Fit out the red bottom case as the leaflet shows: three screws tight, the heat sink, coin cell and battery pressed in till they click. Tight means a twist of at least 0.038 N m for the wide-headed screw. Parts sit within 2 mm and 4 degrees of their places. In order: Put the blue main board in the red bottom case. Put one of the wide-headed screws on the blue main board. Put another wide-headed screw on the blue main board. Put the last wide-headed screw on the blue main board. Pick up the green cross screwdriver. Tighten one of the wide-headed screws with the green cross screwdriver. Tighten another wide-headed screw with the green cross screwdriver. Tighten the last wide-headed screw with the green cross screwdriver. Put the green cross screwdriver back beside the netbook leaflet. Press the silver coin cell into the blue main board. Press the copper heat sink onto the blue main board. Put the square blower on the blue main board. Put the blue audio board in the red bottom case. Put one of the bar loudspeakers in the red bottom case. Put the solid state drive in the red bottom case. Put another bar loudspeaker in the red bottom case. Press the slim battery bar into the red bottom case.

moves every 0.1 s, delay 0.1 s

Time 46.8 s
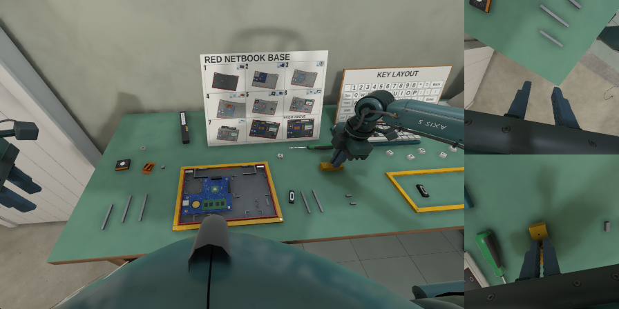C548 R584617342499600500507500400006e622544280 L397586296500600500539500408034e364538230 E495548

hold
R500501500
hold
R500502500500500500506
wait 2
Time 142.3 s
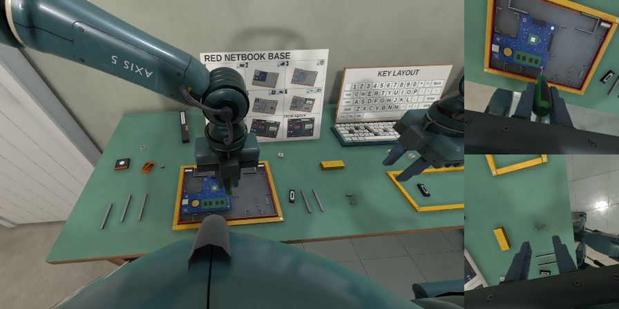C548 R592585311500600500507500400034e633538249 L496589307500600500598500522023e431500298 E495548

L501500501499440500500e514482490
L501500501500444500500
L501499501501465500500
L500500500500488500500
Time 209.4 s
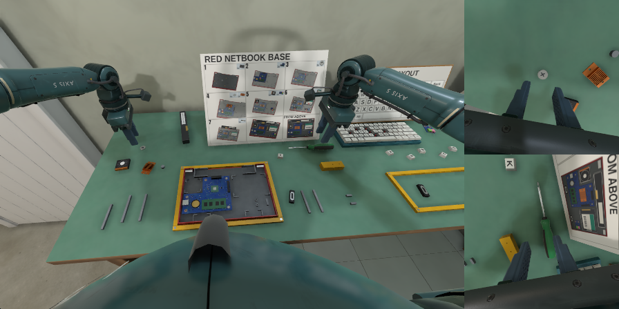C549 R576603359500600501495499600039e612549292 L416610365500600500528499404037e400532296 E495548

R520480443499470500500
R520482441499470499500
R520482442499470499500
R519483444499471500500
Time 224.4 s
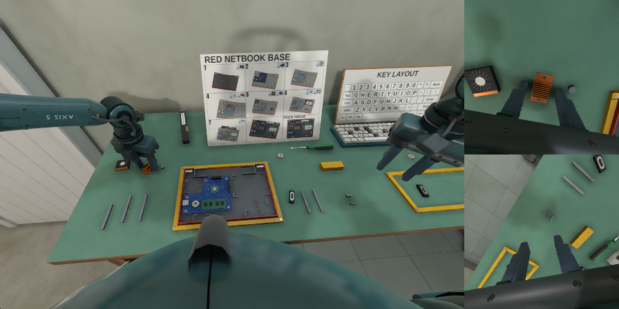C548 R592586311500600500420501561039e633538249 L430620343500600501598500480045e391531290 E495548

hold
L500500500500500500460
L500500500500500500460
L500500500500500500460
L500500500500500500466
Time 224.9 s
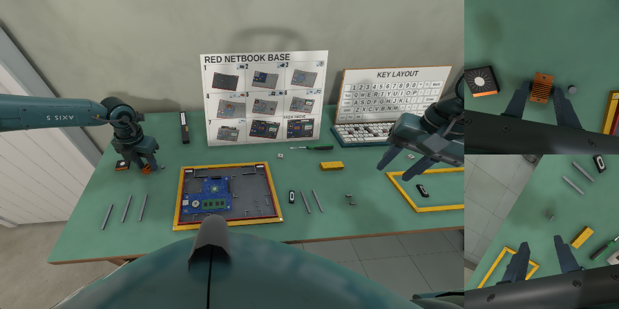C548 R592586311500600500420500561039e633538249 L431620343500600501598500480034e391531290 E495548

hold
hold
hold
hold
L500492500
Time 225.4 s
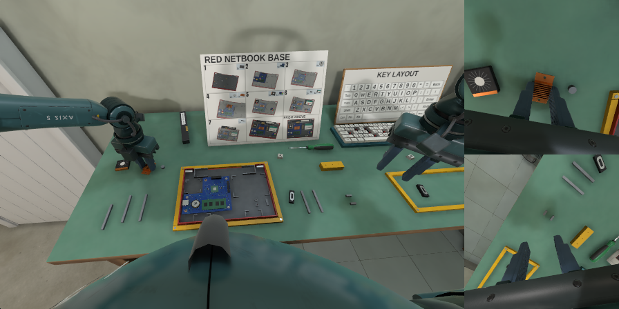C548 R592586311500600500420500561039e633538249 L431620343500600501598500480025e391531290 E495548

L501482500
L506473498500503500500
L514470495499508500500
L529478489499519500500
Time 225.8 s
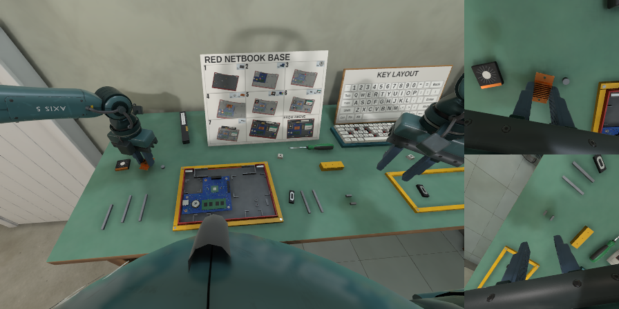C548 R592586311500600500420501561039e633538249 L432612342500600501597500476025e390528289 E495548

L544490483500530500500e514491510
L552497481500535500500e520494515
L554499480500535500500e523497517
L554500480500535499500e526500518
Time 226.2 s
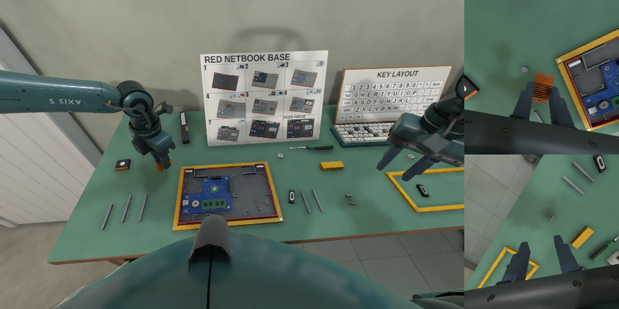C548 R592586311500600500421501561039e633538249 L451607335500600500578500437025e395524292 E495548

L553500480500536499500e529500518
L553500480499535499500e532501518
L552501480499534500500e534502517
L543505483500529500500e531504514
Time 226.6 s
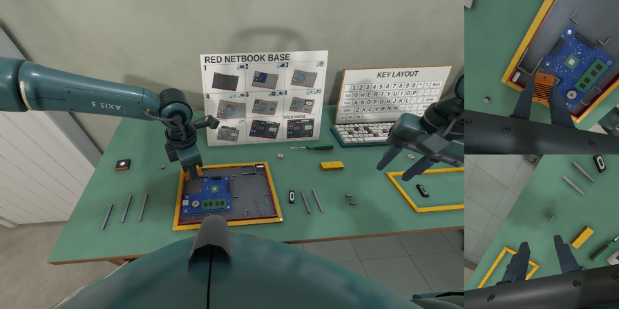C548 R592586311501600500420501561039e633538249 L474608326501600500535499406025e408524300 E495548

L533510487500523499500
L519514493500513499500
L507515498
L501510499
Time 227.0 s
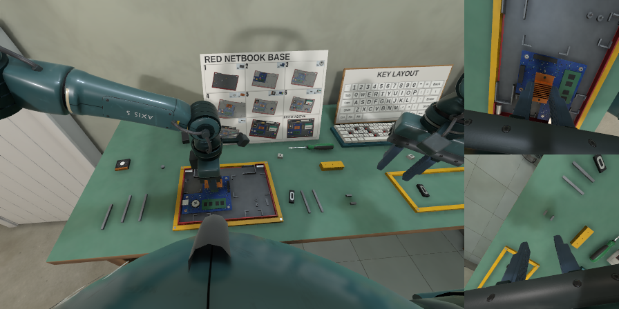C548 R592586311500600500420501561039e633538249 L486612322501600500507500400025e419526305 E495548

hold
L500500500
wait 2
L500503500
L501505501
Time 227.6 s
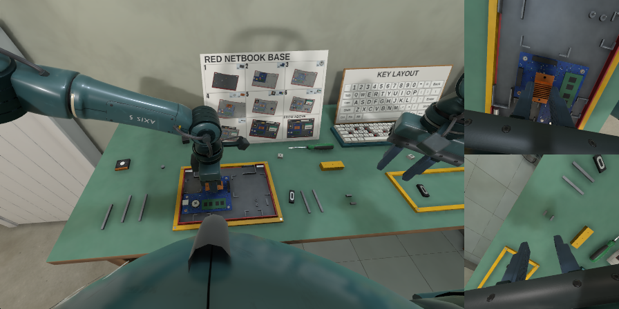C548 R592586311500600500420500561039e633538249 L486614321501600500508500400025e420528305 E495548

L501504501
hold
hold
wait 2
L499501499501500499500
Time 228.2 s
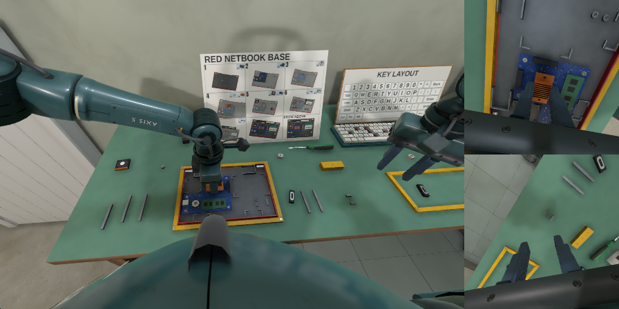C548 R592586311500600500421500561039e633538249 L486615322501600500508500400025e420529305 E495548

L499502499
L499503500
L500504500
L500505500
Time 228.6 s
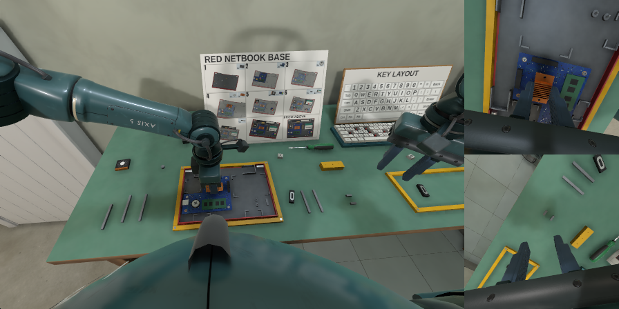C548 R592586311500600500421500561039e633538249 L486616322502600501508500400025e420529305 E495548

L500505500
L500505500
L500500500
hold
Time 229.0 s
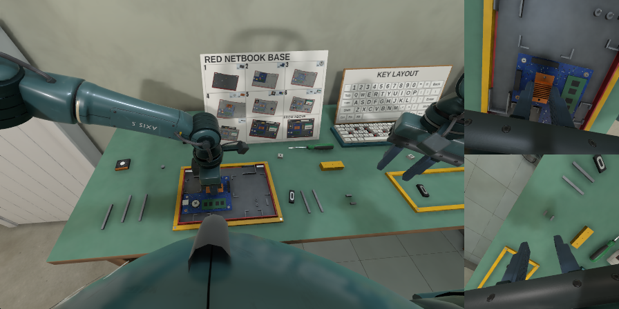C548 R592586311500600500421500561039e633538249 L486617322502600501508500400025e420530306 E495548

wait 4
L500501500
L500503500
L500506500
L500509500
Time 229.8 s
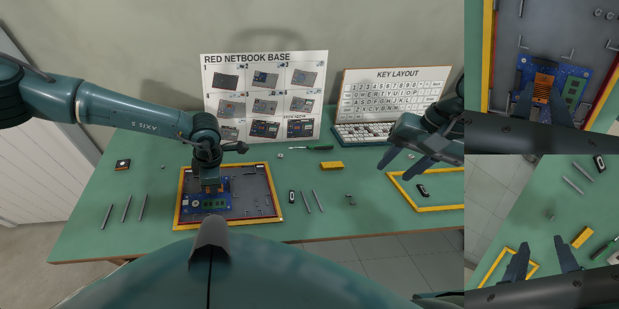C548 R592586311500600500420500561039e633538249 L486617322502600501508500400025e420530305 E495548

L500510500
L500511500
hold
hold
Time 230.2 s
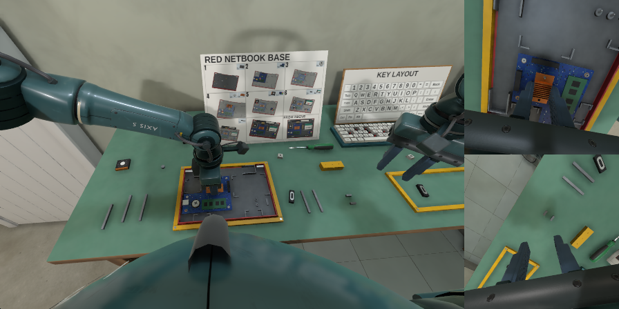C548 R592586311500600500420500561039e633538249 L486618322502600501508501400025e420530306 E495548

L500501501
L500502500
L500503500500500500510
L500504500500500499506
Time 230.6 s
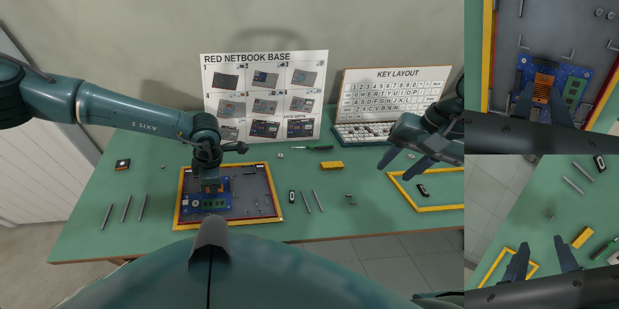C548 R592586311500600500421501561039e633538249 L486617322502600501508501400025e420530305 E495548

hold
hold
hold
hold
L500489500
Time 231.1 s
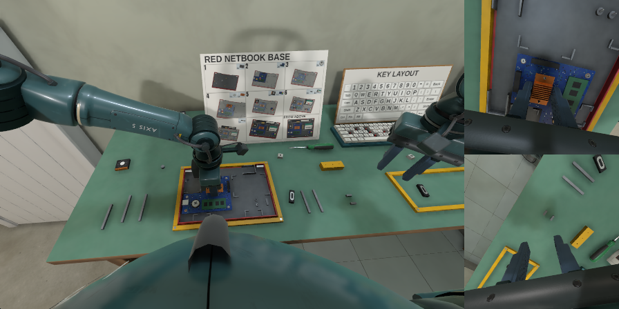C548 R592586311500600500421500561039e633538249 L486618322502600501508500400031e420531305 E495548

L499478500
L496467501
L490463502500497500528
L472472508500483501500
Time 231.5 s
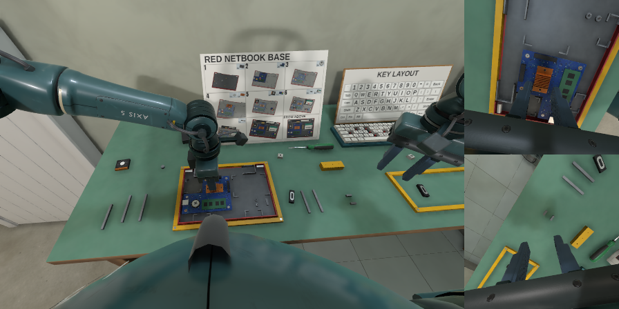C548 R592586311500600500420500561039e633538249 L485608322502600501508501400033e417526304 E495548

L454486512499468501500
L442495515499461501500e461492478
L438499515499460501500e462495476
L438500516500461501500e464499475
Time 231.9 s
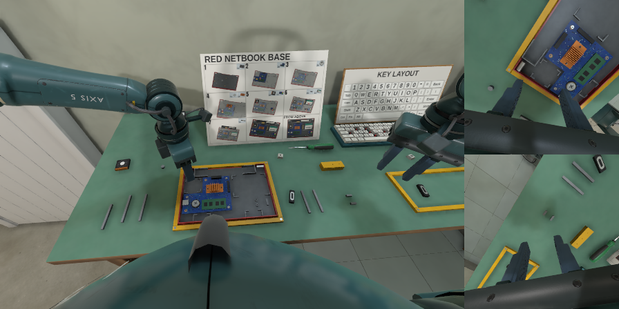C549 R592586311500600500420500561039e633538249 L465602327501600501552500415059e404521297 E495548

L438500516500461501500e467502475
L437500516500461501500e471502475
L437500515499461500500e475502476
L438500515499461500500
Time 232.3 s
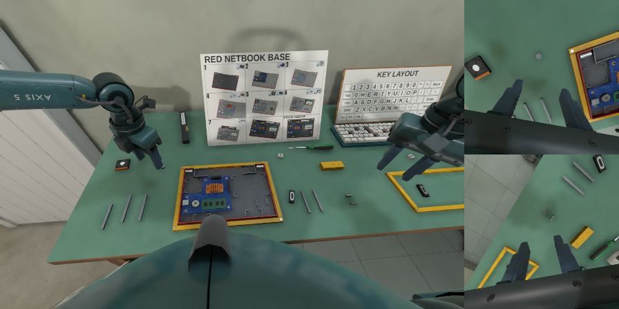C548 R592586311500600500421500561039e633538249 L438602334500600501591500459059e389521286 E495548

L440500515500461501500
L447504513500465501500
L457508511500471501500
L474514507500483501500
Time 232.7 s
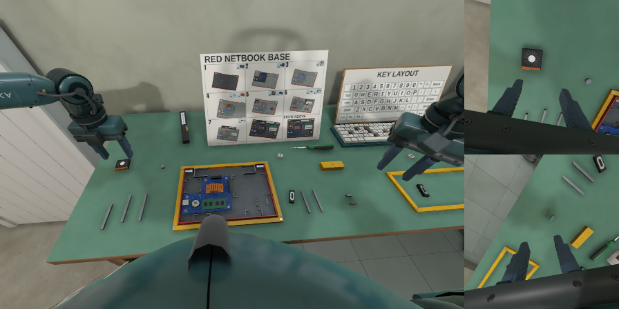C548 R592586311500600500421500561039e633538249 L414603340500600500599500512059e381524278 E495548

L489517503
L497512500
hold
hold
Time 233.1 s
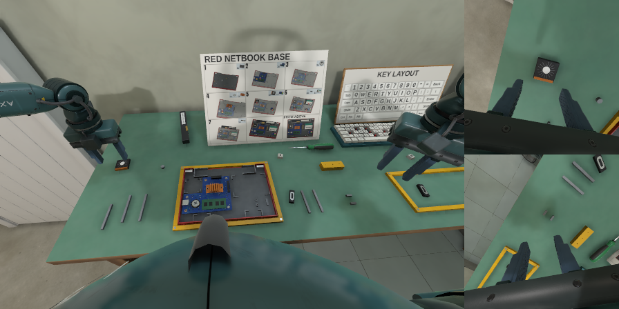C549 R592586311500600500421500561039e633538249 L409608341500600500598501522059e381527278 E495548

hold
L501508503500501499500
L502516505500502499500
L502520505500502500500
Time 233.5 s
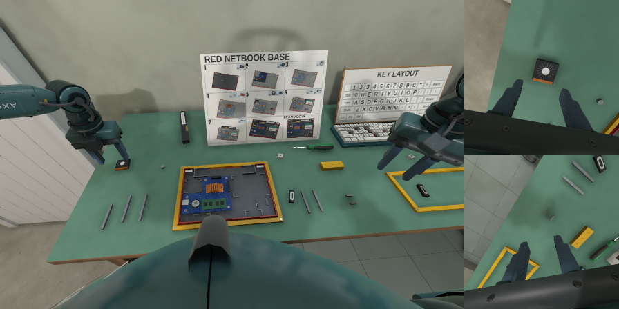C548 R592586311500600500420500561039e633538249 L409611342500600500598500521059e381527279 E495548

L501519504
L501518502
L501515501
L500509500
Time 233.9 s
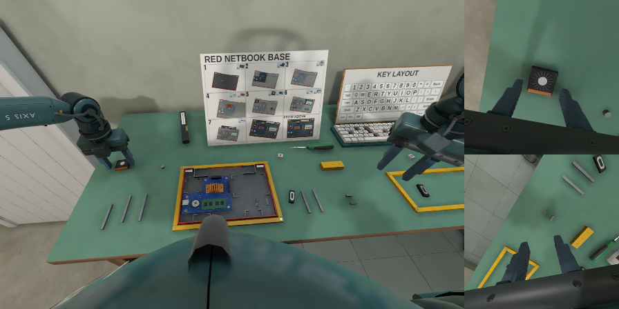C548 R592586311500600500420500561039e633538249 L409619343500600500598500520059e383531282 E495548

hold
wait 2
L500500500500501500494
hold
hold
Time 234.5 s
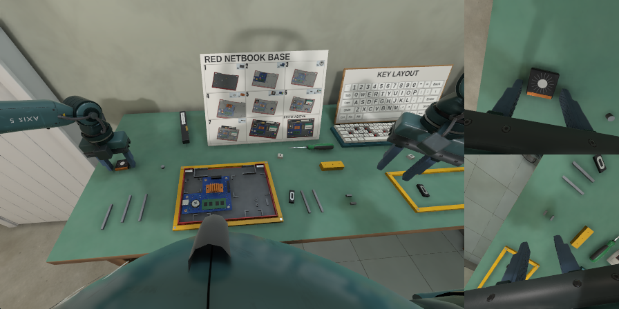C548 R592586311500600500420500561039e633538249 L409620343500600500598500519058e383532282 E495548

L500500500500500500494
hold
L500500500500500500494
hold
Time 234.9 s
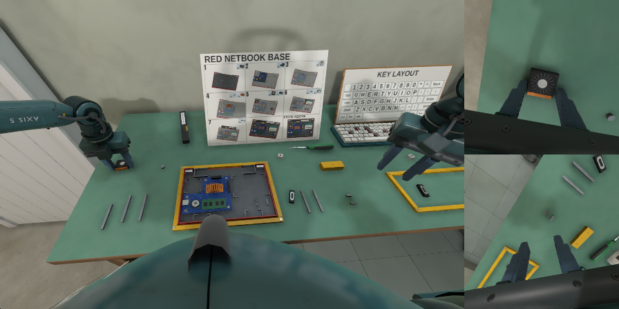C548 R592586311500600500420500561039e633538249 L409620344500600500598500519047e383532282 E495548

L500500500500500500494
hold
hold
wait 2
L499490500
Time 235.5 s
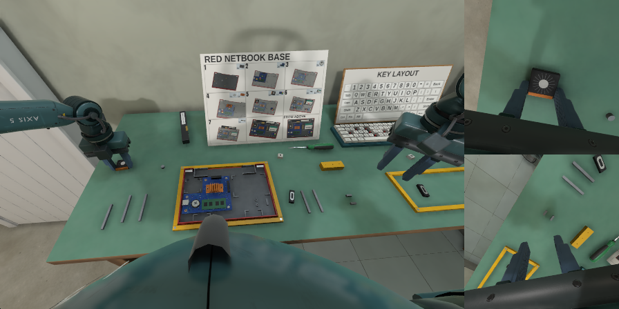C548 R592586311500600500420500561039e633538249 L409620344500600500598500519041e383532282 E495548

L501480499
L507472498500505500500
L516471495500512500500
L531480490500526500500
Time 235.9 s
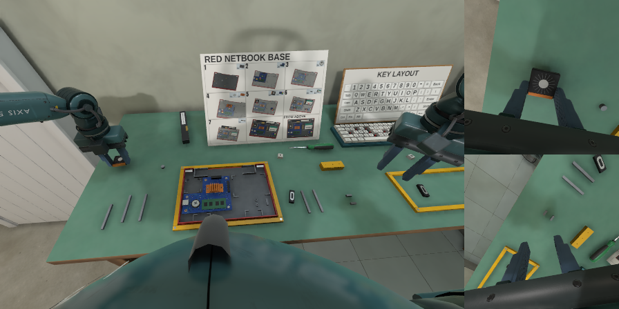C548 R592586311500600500420501561039e633538249 L411613343500600500599500516041e382529280 E495548

L545492486500539500500
L553498484500545500500
L554499483500545500500e515494515
L554500483499545500500
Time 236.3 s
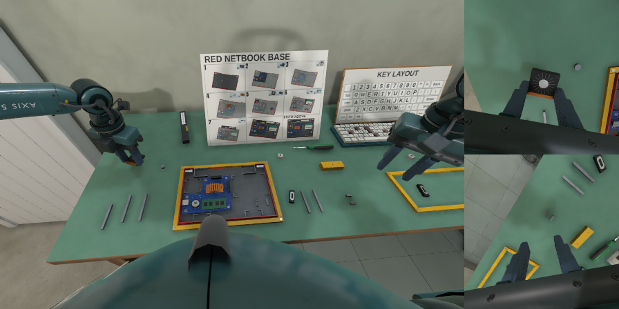C548 R592586311500600500421501561039e633538249 L428607338500600501594500466041e384526283 E495548

L555500483499545500500
L555500483500545499500
L553501483500544499500
L545505485500539500500e526499519
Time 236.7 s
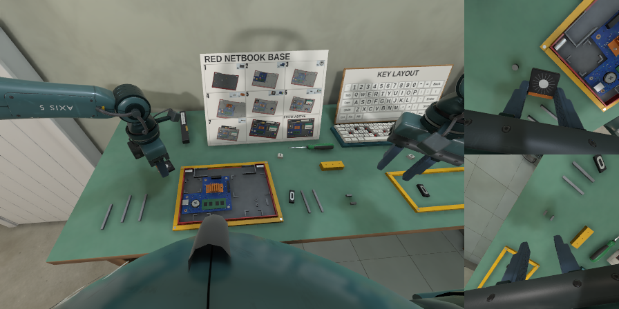C549 R592586311500600500420501561039e633538249 L451607330500600500551500414041e394525291 E495548

L534509489500531500500
L520514494500517499500
L508516498500505499500
L502511499
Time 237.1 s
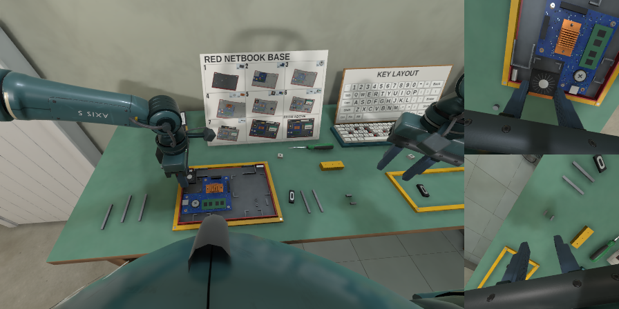C548 R592586311500600500420500561039e633538249 L466611325500600500508500400041e403526298 E495548

L501504500500500500500
hold
hold
L499504500500500502500
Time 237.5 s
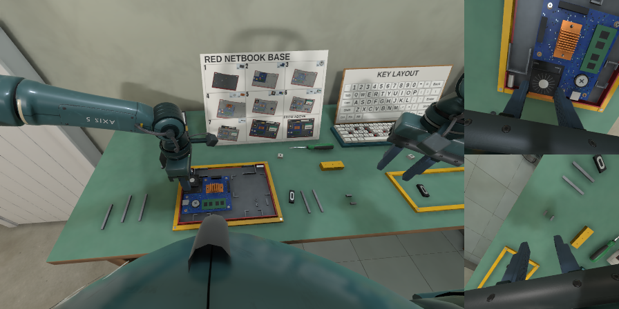C548 R592586311500600500420500561039e633538249 L467614325500600500508500400041e404528298 E495548

L499507500500500503500
L500509500
L500508500
L500505499
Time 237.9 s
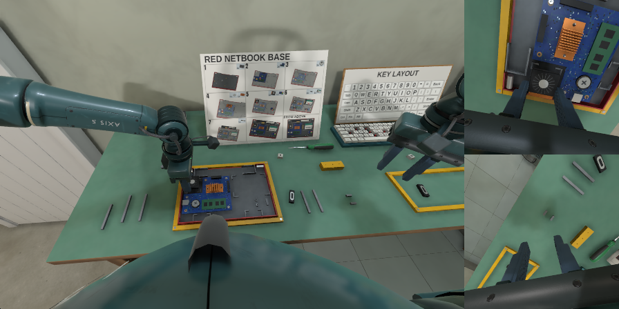C548 R592586311500600500421500561039e633538249 L467616325498600500507500400041e406529299 E495548

hold
hold
hold
L500501500
L500501501499500499500
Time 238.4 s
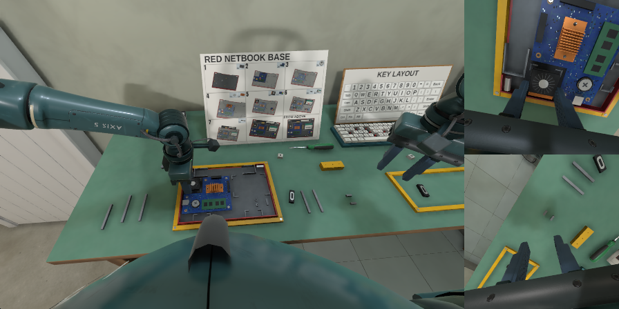C548 R592586311500600500421500561039e633538249 L467617325498600500507500400041e406530300 E495548

L500502501
L500502500500500499500
L500503500
L500504500
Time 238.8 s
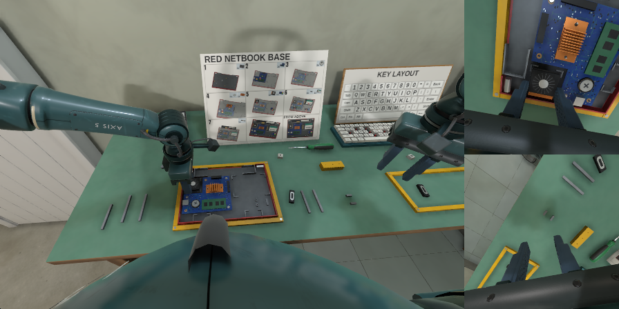C548 R592586311500600500421500561039e633538249 L467618325499600500508500400041e406531300 E495548

L500504500
L500500500
hold
hold
